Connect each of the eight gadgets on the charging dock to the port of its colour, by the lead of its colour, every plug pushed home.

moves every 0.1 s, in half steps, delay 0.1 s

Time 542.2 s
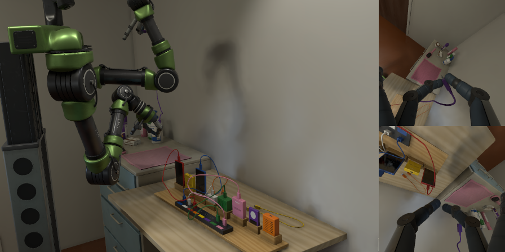C512 R455603687521585548408501538049t500489646i512603628m488507647e413616607 L443490731473568568557454568050t500514645i512397628m488497643e472543680

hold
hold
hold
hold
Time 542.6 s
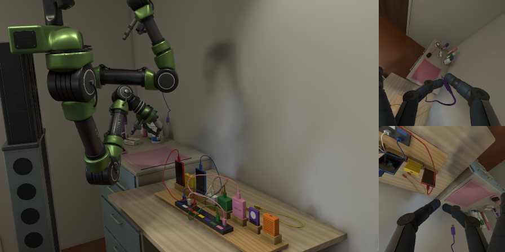C512 R455603687521585548408501538049t500489646i512603628m488507647e413616607 L443490731473568568557454568050t500514645i512397628m488497643e472543680

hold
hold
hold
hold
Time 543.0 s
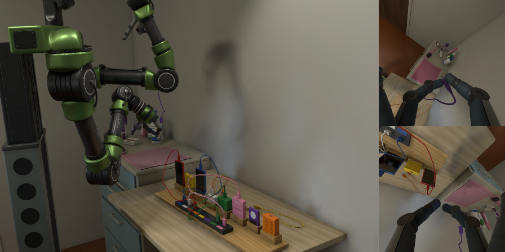C512 R455603687521585548408501538049t500489646i512603628m488507647e413616607 L443490731473568568557454568050t500514645i512397628m488497643e472543680

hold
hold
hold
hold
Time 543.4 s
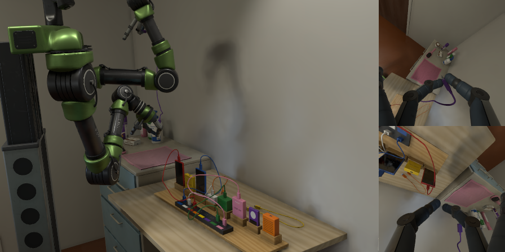C512 R455603687521585548408501538049t500489646i512603628m488507647e413616607 L443490731473568568557454568050t500514645i512397628m488497643e472543680

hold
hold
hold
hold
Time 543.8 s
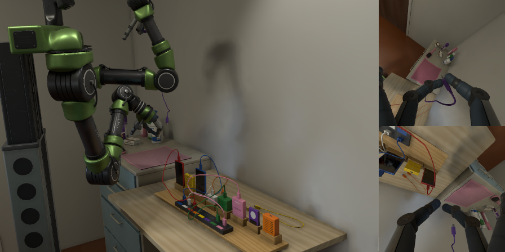C512 R455603687521585548408501538049t500489646i512603628m488507647e413616607 L443490731473568568557454568050t500514645i512397628m488497643e472543680

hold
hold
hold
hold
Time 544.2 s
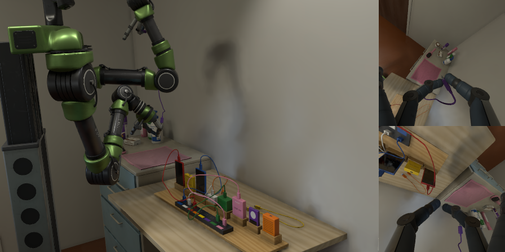C512 R455603687521585548408501538049t500489646i512603628m488507647e413616607 L443490731473568568557454568050t500514645i512397628m488497643e472543680

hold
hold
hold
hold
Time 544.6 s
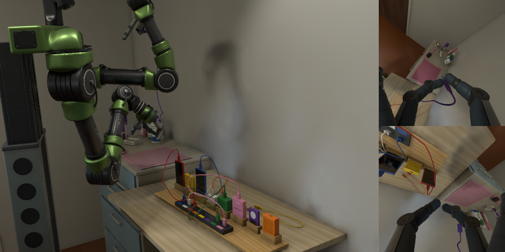C512 R455603687521585548408501538049t500489646i512603628m488507647e413616607 L443490731473568568557454568050t500514645i512397628m488497643e472543680

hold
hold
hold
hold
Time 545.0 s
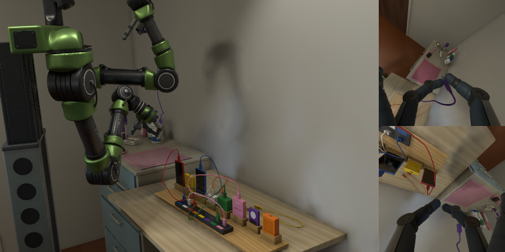C512 R455603687521585548408501538049t500489646i512603628m488507647e413616607 L443490731473568568557454568050t500514645i512397628m488497643e472543680

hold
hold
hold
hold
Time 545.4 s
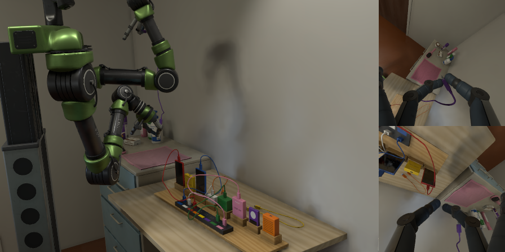C512 R455603687521585548408501538049t500489646i512603628m488507647e413616607 L443490731473568568557454568050t500514645i512397628m488497643e472543680

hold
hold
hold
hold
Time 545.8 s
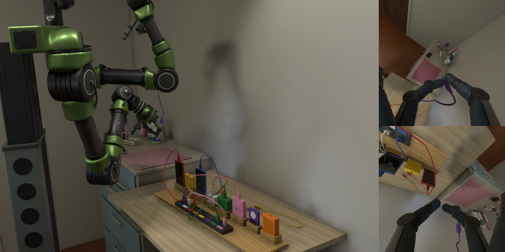C512 R455603687521585548408501538049t500489646i512603628m488507647e413616607 L443490731473568568557454568050t500514645i512397628m488497643e472543680

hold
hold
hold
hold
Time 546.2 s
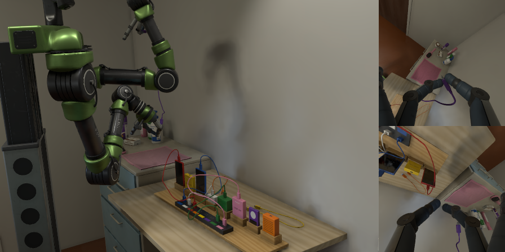C512 R455603687521585548408501538049t500489646i512603628m488507647e413616607 L443490731473568568557454568050t500514645i512397628m488497643e472543680

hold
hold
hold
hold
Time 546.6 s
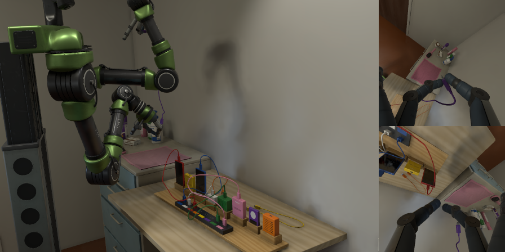C512 R455603687521585548408501538049t500489646i512603628m488507647e413616607 L443490731473568568557454568050t500514645i512397628m488497643e472543680

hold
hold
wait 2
R507502481504496499500 L508498487494490499500
R520502464506492499500 L522500472487476496500
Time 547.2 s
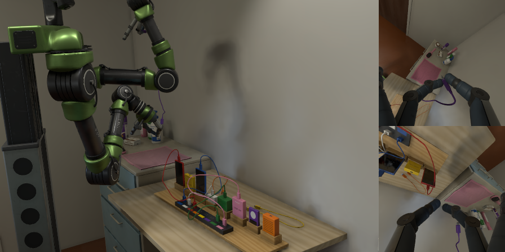C512 R455603687521585549407501538049t500489646i512603628m488507647e413616606 L444490730472568567556454569050t500514645i512397628m488497643e472543680

R541498444512486496500 L540500447482454491500
R558492436515480495500 L554500424484436487500
R567488428515474493500 L559498407491428481500
R568488422516468489500 L560496397500430478500
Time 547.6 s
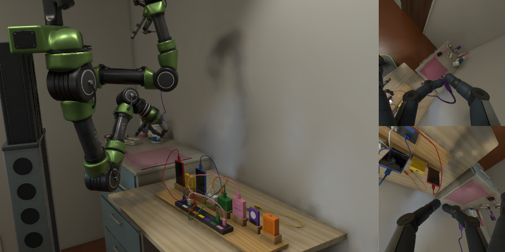C512 R464602677517581557404501527049t500489646i512603628m488507647e414620595 L452491719458577549527459587050t500514645i512397628m488497643e472541676

R562492412516464485500 L557496391508446476500
R557498407516462485500 L554496389514468477500
R553500406517464483500 L554498388515504481500
R554500410519468483500 L556498389514534489500
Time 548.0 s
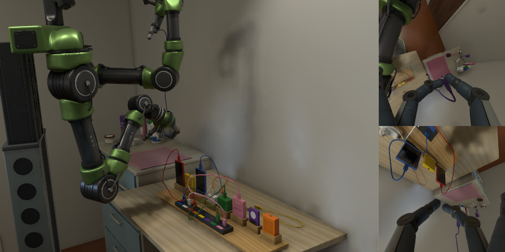C512 R475602662509574567400507506049t500489646i512603628m488507647e412623580 L462490701458579545502451587050t500514645i512397628m488497643e471539662

R555496418522476484500 L561496394512560502500
R557492426522482484500 L566494400513572514500
R560488433522490486500 L571494405514578524500
R565484438520494487500 L572494407517576530500
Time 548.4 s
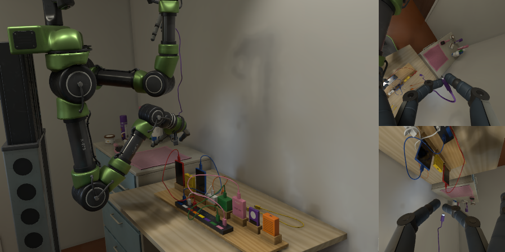C512 R485600649506564576401516495049t500489646i512603628m488507647e407623573 L474489683475573564537446576050t500514645i512397628m488497643e464542641

R567482438520500487500 L574496407520572535500
R568480436518504485500 L574498407525566538500
R569480430516506485500 L574500407529560542500
R571478427516508485500 L574504407533556541500
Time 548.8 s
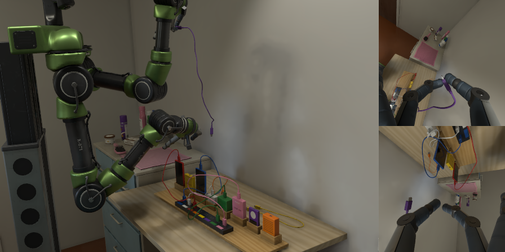C512 R495598639510556582403523497049t500489646i512603628m488507647e407623572 L486489669488561578570450550050t500514645i512397628m488497643e459545631

R572476421514510487500 L574508407538550544500
R570476419514512486500 L574514409540544544500
R566476420512512486500 L569518415540534544500
R556480426510512488500 L561522429537528538500
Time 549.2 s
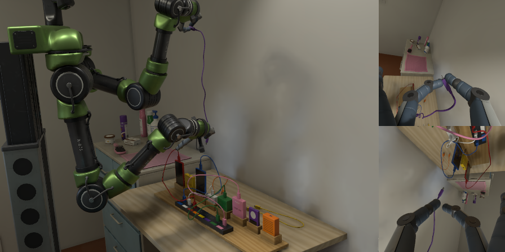C512 R508593625519547586405531504049t500489646i512603628m488507647e411623572 L500490653499540592592464517050t500514645i512397628m488497643e453549623

R542484438507510491500 L548518447532518531500
R529488457505508493500 L533516466524512522500
R514492477 L517508483
L505502495505504505500
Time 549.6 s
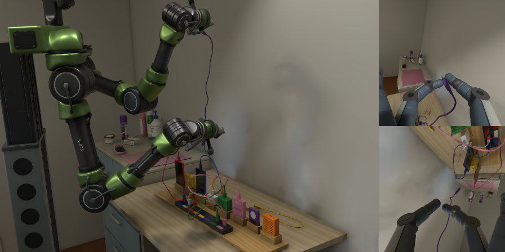C512 R517591615527542587407536511049t500489646i512603628m488507647e414623571 L509493643503522597598481501050t500514645i512397628m488497643e450553621

hold
hold
hold
hold
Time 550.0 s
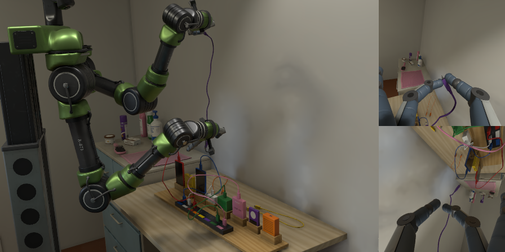C512 R517591614527542587407536511049t500489646i512603628m488507647e414623571 L509493643504522598598482500050t500514645i512397628m488497643e449553621

L496500503
R496498503 L495500507
hold
L495498507
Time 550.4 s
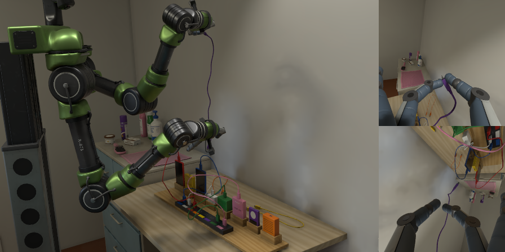C512 R517591614527542587407536511049t500489646i512603628m488507647e414623571 L509493643504522598598481500050t500514645i512397628m488497643e450553621

hold
hold
Rt500498500m500502500
Rt500489500m500513500
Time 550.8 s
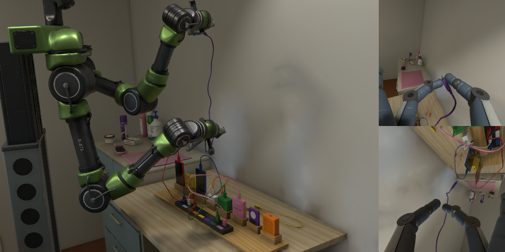C512 R517591614527542587407536511049t500489646i512603628m488507647e414623571 L509493644504522598598481500050t500514645i512397628m488497643e450553621

hold
Rm500511500
hold
hold
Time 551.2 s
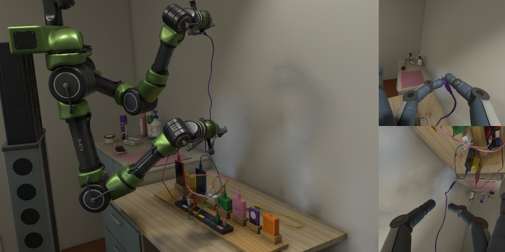C512 R517591614527542587407536511066t500478646i512603628m488520647e414623571 L509493644504522597598481500050t500514645i512397628m488497643e450553621

hold
hold
hold
hold
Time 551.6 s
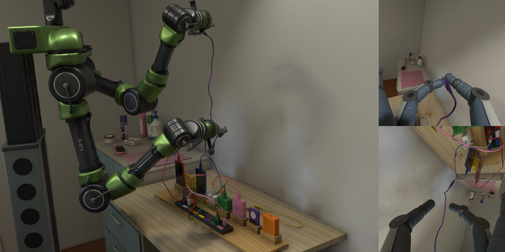C512 R517591614527542587407536511067t500478646i512603628m488521647e414623571 L509493644504522597598481500050t500514645i512397628m488497643e450553621

hold
hold
hold
hold
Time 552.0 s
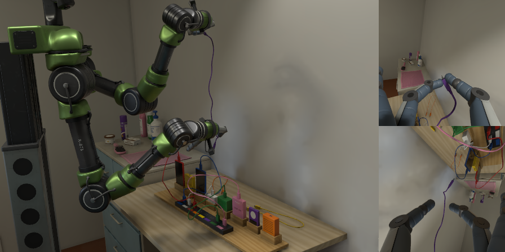C512 R517591614527542587407536511067t500478646i512603628m488521647e414623571 L509493644504522597598481500050t500514645i512397628m488497643e450553621

hold
hold
hold
hold
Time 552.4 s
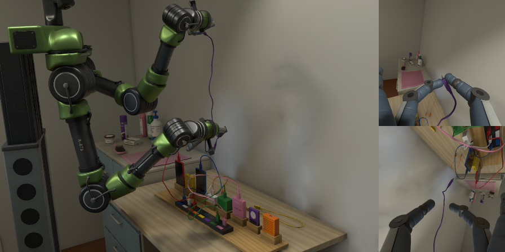C512 R517591614527542587407536511067t500478646i512603628m488521647e414623571 L509493644504522597598481500050t500514645i512397628m488497643e450553621

hold
hold
hold
hold
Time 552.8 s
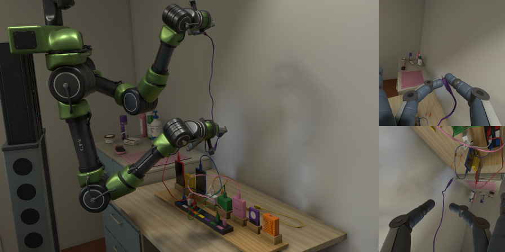C512 R517591614527542587407536511067t500478646i512603628m488521647e414623571 L509493644504522597598481500050t500514645i512397628m488497643e450553621

hold
R496504515487504506500 L496498499500490500500
R496512527474508514500 L493498493500478500500
R491520542460516529500 L493498485500462500500
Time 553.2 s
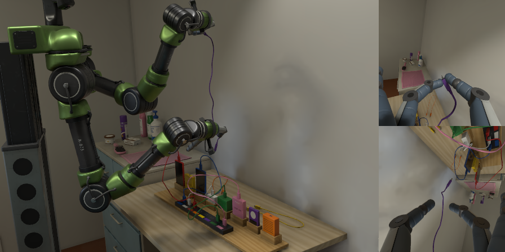C512 R516592616527548583406534511067t500478646i512603628m488521647e416623571 L509493643499522598598482505050t500514645i512397628m488497643e450552621

R488528551452526542500 L494500479500454500500
R487536555452538553500 L494498479500456498500
R491544556455548556500 L495498485500464498500
R493550558456558554500 L495498493500476498500
